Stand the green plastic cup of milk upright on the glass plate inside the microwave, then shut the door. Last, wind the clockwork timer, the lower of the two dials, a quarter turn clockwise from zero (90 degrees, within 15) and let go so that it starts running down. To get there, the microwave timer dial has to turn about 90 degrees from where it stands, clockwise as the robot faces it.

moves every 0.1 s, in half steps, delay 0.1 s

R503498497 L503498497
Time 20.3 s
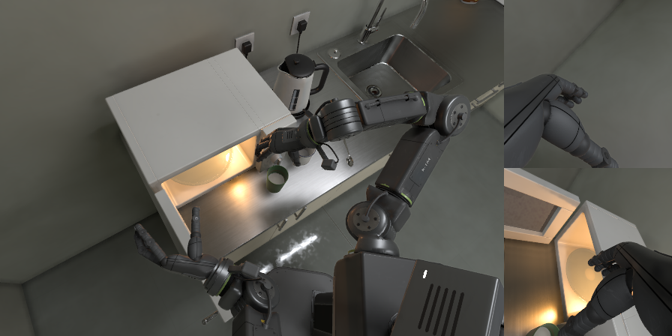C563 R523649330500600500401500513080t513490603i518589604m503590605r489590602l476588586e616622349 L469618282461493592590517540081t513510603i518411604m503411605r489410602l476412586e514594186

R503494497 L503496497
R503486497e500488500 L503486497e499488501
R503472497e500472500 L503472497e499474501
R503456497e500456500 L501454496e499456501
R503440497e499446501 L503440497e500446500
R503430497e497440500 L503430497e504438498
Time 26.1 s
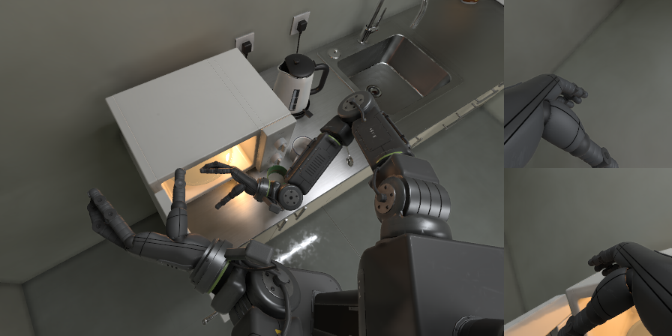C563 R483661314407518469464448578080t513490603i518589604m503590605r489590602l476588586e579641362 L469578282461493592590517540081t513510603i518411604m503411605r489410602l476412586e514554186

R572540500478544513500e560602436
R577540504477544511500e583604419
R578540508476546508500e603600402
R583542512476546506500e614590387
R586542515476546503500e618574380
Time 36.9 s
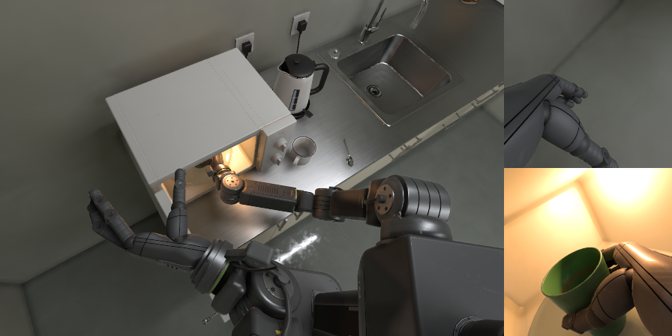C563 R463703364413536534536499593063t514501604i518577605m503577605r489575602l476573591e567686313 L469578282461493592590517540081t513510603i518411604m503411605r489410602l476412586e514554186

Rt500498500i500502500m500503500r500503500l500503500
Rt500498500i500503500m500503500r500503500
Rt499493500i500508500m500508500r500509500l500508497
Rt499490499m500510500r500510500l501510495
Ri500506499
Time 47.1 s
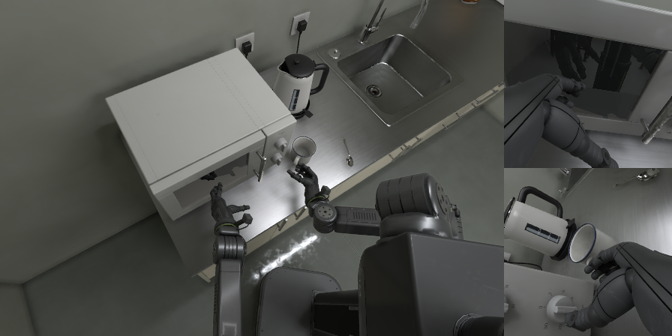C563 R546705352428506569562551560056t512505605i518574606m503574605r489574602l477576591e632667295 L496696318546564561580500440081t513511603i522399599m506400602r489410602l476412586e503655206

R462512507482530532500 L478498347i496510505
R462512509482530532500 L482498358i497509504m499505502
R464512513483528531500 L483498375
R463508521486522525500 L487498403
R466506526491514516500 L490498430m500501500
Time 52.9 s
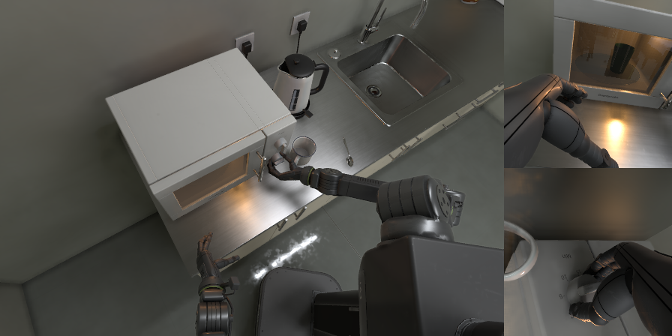C563 R532707362446500584434562457034t512515604i517562605m502562605r489554602l477556592e633663308 L490696285547564561579500439081t513510603i518410604m503411605r489410602l476412586e498651172

Rt499499500i500502500m500502500r500504500l500504500
Rt500495499i500505500m500505500r500506500l500506500
Rt501490499i500511500m501511500r500511500l500513500
Ri501512500m501513500r500511500
Rt501497501i501512500m502511500r500509500
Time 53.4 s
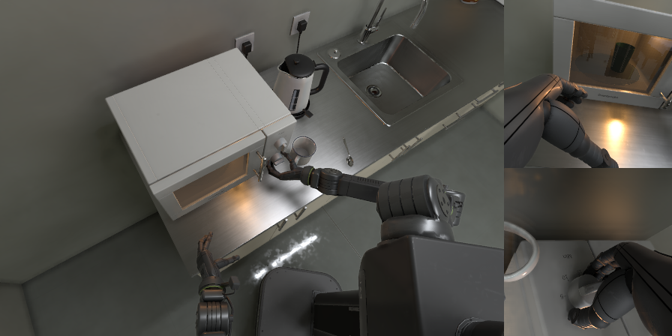C563 R532708363446500584433561457047t511508604i517568605m502569605r489564603l477567592e633663308 L490696285547564561579500439081t513510603i518410604m503411605r489410602l476412586e498651172

R500500500t501501501m502508500
R504498493t501503501i501505500
R510498482i501502499m500502500e508494488
R523498465i500496500m499496500e519488469
R539500444t500501500i500494500e529484446
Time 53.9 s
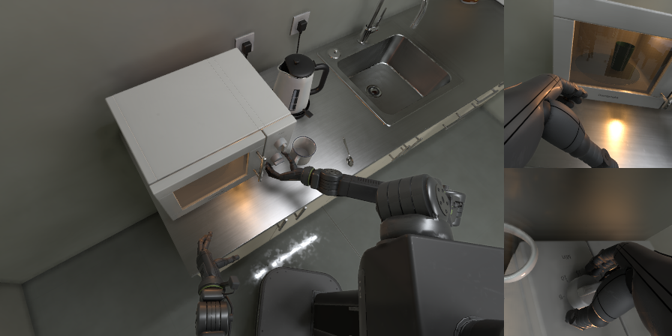C563 R533708362446500584434561458057t513508605i518577605m504578605r489570602l477572592e633663307 L489696285547564561579500439081t513510603i518410604m503411605r489410602l476412586e498651172

R548498428i500493501m500495501e532480424
R551498422m500495501e532480413
R543498434t501512499i500494500m500497500
R533498451t500501500i500499500
R520500472t500498500m500499500
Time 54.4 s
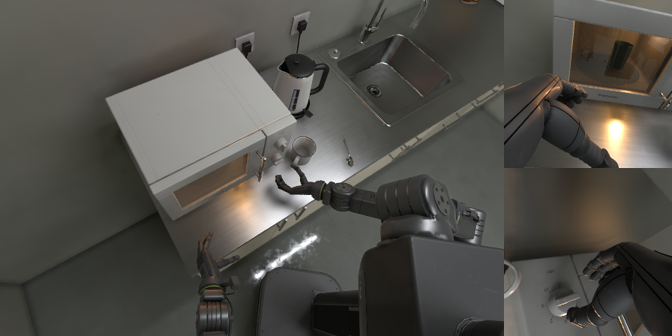C563 R541708349446500584433561458043t513513604i518568605m504571605r489570602l477572592e639660294 L490696285547564561579500439081t513510603i518410604m503411605r489410602l476412586e498651172

Rm500499500
Rt500497500
hold
hold
R501498499
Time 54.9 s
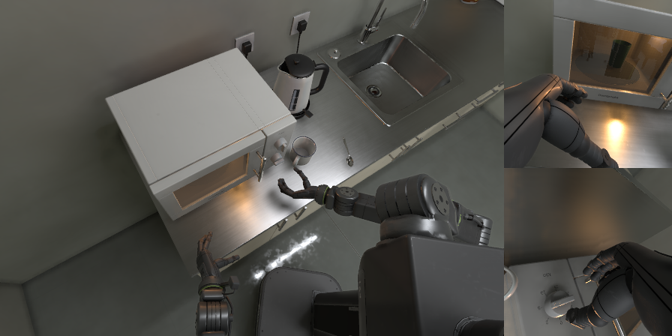C563 R542708347446500584434561458048t513509605i518569606m504570605r489570602l477572592e640659289 L489696285547564561579500439081t513510603i518410604m503411605r489410602l476412586e498651172

hold
hold
hold
hold
hold
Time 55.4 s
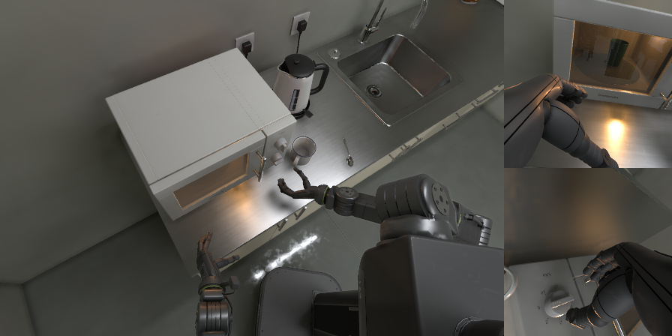C563 R542708347446500584433561458048t513509605i518569606m504570605r489570602l477572592e640659290 L489696285547564561579500439081t513510603i518410604m503411605r489410602l476412586e498651172

hold
hold
hold
hold
hold
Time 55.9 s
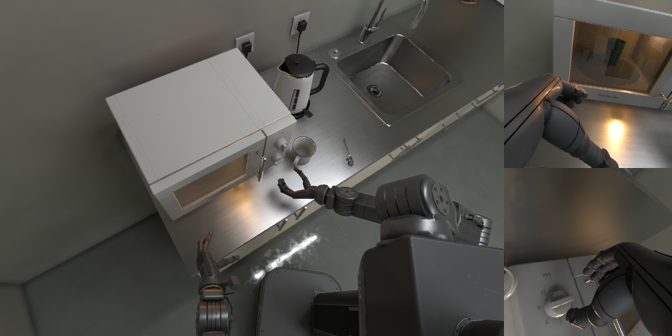C563 R542708347446500584433561458048t513509605i518569606m504570605r489570602l477572592e640659290 L489696285547564561579500439081t513510603i518410604m503411605r489410602l476412586e498651172

hold
hold
hold
hold
hold
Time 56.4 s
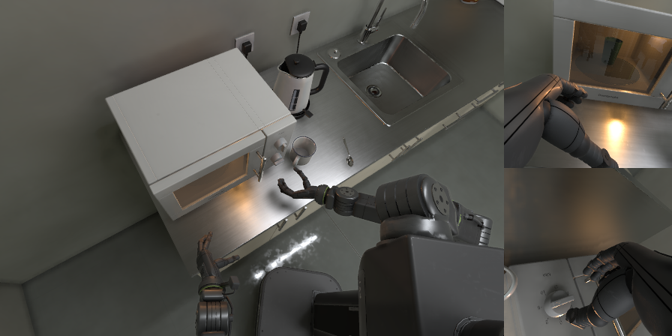C563 R542708347446500584433561458048t513509605i518569606m504570605r489570602l477572592e640659290 L489696285547564561579500439081t513510603i518410604m503411605r489410602l476412586e498651172

hold
hold
hold
hold
hold
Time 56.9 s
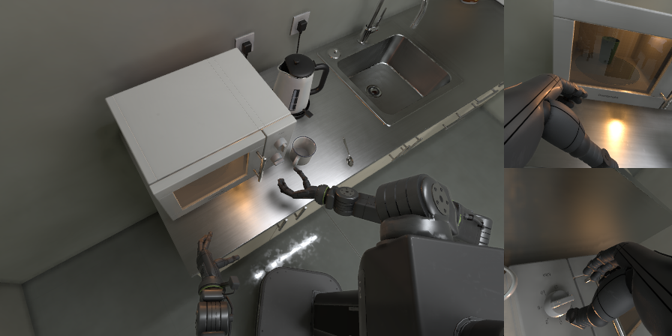C563 R542708347446500584433561458048t513509605i518569606m504570605r489570602l477572592e640659290 L489696285547564561579500439081t513510603i518410604m503411605r489410602l476412586e498651172

hold
hold
hold
hold
hold
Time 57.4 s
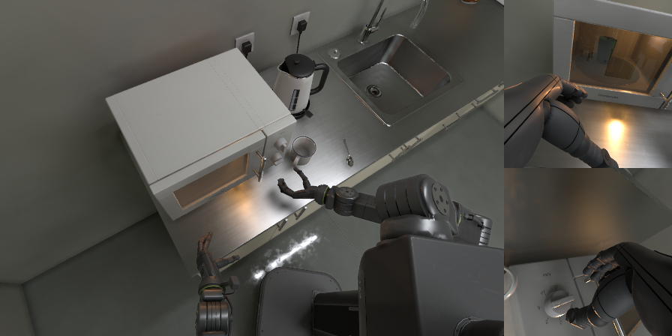C563 R542708347446500584433561458048t513509605i518569606m504570605r489570602l477572592e640659290 L489696285547564561579500439081t513510603i518410604m503411605r489410602l476412586e498651172

hold
hold
hold
hold
hold
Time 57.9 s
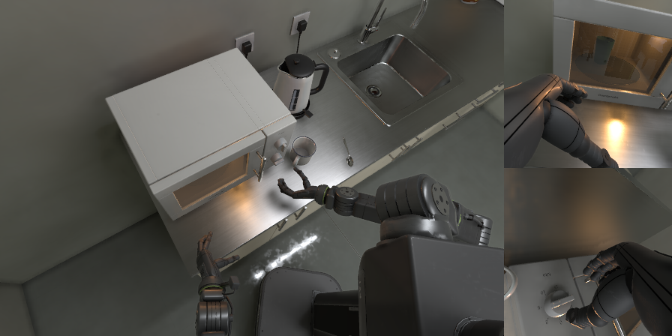C563 R542708347446500584433561458048t513509605i518569606m504570605r489570602l477572592e640659290 L489696285547564561579500439081t513510603i518410604m503411605r489410602l476412586e498651172

hold
hold
hold
hold
hold
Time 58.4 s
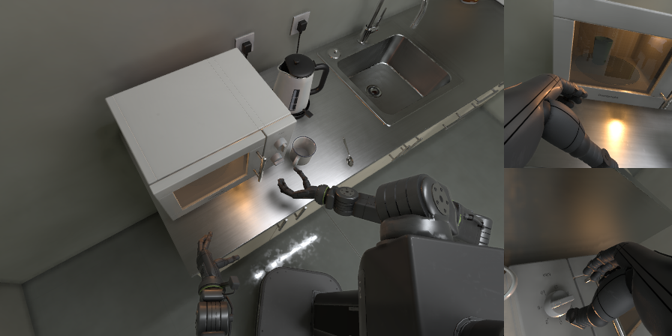C563 R542708347446500584433561458048t513509605i518569606m504570605r489570602l477572592e640659290 L489696285547564561579500439081t513510603i518410604m503411605r489410602l476412586e498651172

hold
hold
hold
hold
hold
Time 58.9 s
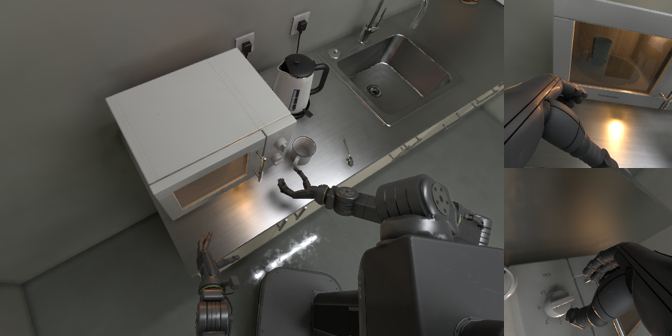C563 R542708347446500584433561458048t513509605i518569606m504570605r489570602l477572592e640659290 L489696285547564561579500439081t513510603i518410604m503411605r489410602l476412586e498651172

hold
hold
hold
hold
hold
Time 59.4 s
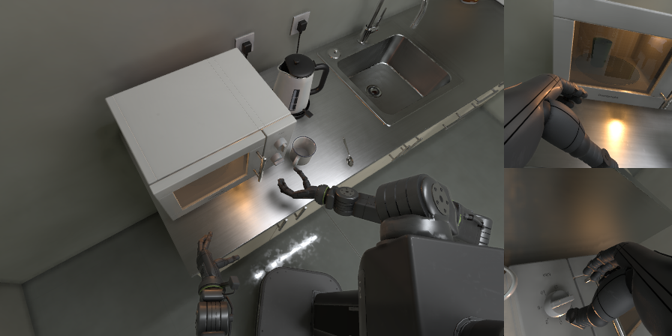C563 R542708347446500584433561458048t513509605i518569606m504570605r489570602l477572592e640659290 L489696285547564561579500439081t513510603i518410604m503411605r489410602l476412586e498651172

hold
hold
hold
hold
hold
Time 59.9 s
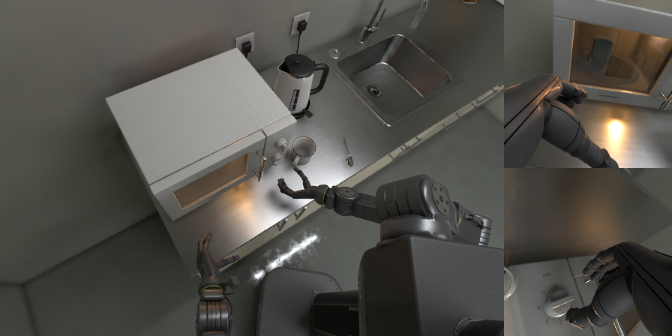C563 R542708347446500584433561458048t513509605i518569606m504570605r489570602l477572592e640659290 L489696285547564561579500439081t513510603i518410604m503411605r489410602l476412586e498651172

hold
hold
hold
hold
hold
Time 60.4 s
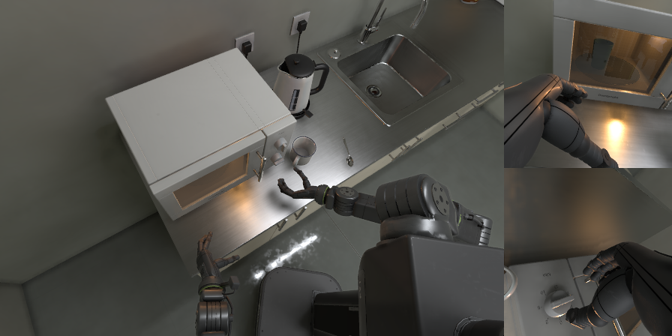C563 R542708347446500584433561458048t513509605i518569606m504570605r489570602l477572592e640659290 L489696285547564561579500439081t513510603i518410604m503411605r489410602l476412586e498651172

done
